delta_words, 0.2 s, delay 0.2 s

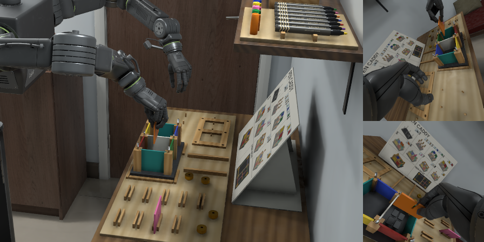R -45 702 1402, 5 100 3, 98 -4 -22, 0, tips 12 32 105, 20 43 106, 5 46 105, -8 35 48, -18 35 43. L 11 707 1692, 0 100 0, -52 0 85, 32, tips 13 -17 104, 20 -61 105, 5 -62 106, -9 -34 55, -18 -32 50. Base. Camera 868, 2 44 90, 100 -4 0

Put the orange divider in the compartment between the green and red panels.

R down 14 near 2 tipaway 4 cw 2 tipright 1 close 1t501508498i498495498m500497498r500499501l500500500 L right 0t500500500i500501500m500500500r500500499l500500500 B500500500
